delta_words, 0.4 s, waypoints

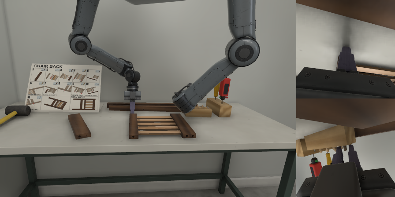R 244 285 971, 38 40 83, -91 0 42, 18. L -79 331 949, 2 97 -26, 100 0 10, 0. Base. Camera 349, 1 25 97, 100 -4 0

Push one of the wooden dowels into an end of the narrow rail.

R right 0 close 18 L right 0 B500500500
